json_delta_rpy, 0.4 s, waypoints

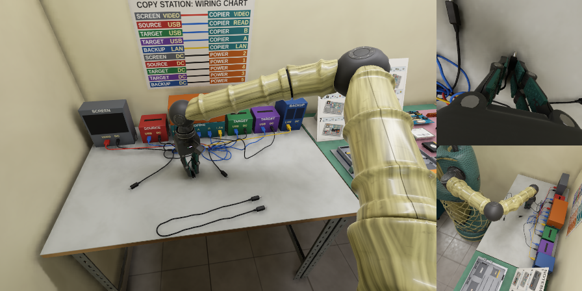R 699 -107 828, -7 -2 -100, -13 99 -1, 18. Base. Head -18 40. Camera 131 -27 1413, 73 -24 -64, -31 -95 0

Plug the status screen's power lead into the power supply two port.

{"arm": {"position": {"x": 3.0, "y": 0.8, "z": -10.0}, "rotation": {"roll": 0.1, "pitch": -0.2, "yaw": 0.0}}}
